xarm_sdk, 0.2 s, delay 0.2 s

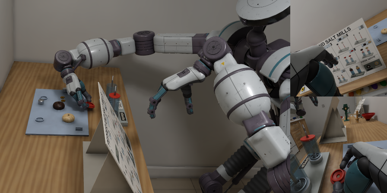R 746 -276 28, -59 26 -77, 34 94 6, 25, tips 24 27 134, 25 89 135, 8 56 78. L 563 210 252, 0 0 -100, -100 0 0, 119, tips 22 14 152, 30 -130 154, 6 -130 154. Base. Camera 1065 1231 809, -33 -85 -42, -94 30 13
right.set_servo_cartesian([746.0, -276.2, 28.3, 175.5, -39.9, 162.8])
right.set_gripper_position(178)
right.move_thumb(24.2, 27.1, 133.9)
right.move_index(25.0, 89.1, 135.1)
right.move_middle(8.4, 55.8, 78.2)
left.set_servo_cartesian([562.7, 210.3, 251.7, 180.0, 0.0, -90.0])
left.set_gripper_position(850)
left.move_thumb(21.5, 13.6, 151.9)
left.move_index(29.9, -129.6, 153.6)
left.move_middle(5.8, -130.1, 154.5)
base.move(0.0, 0.0, 0.0)

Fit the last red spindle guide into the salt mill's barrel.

right.set_servo_cartesian([763.3, -271.5, 48.3, 169.5, -29.6, 171.8])
right.set_gripper_position(71)
right.move_thumb(24.3, 32.9, 132.5)
right.move_index(25.0, 83.9, 133.0)
right.move_middle(8.4, 55.8, 78.1)
left.set_servo_cartesian([562.8, 210.7, 251.5, 180.0, 0.0, -90.0])
base.move(0.1, 0.1, 0.0)
